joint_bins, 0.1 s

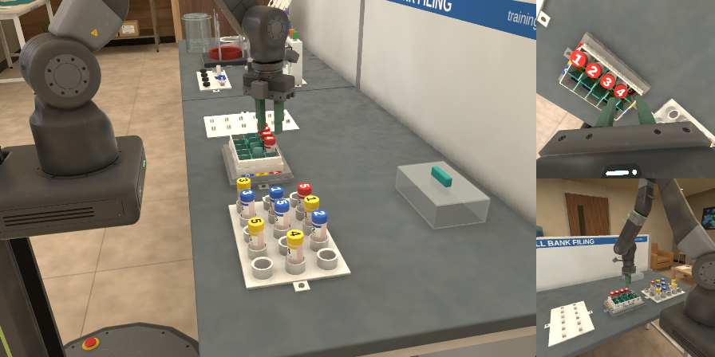R joints -24 40 105 0 35 -22, 459 107 120, 0 0 -100, 71 -70 0, 35. Torso joints 525. Base. Camera 288 -889 502, 14 88 -46, 98 -18 -3

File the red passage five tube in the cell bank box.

139 127 129 128 128 117 82 128 128 128 128
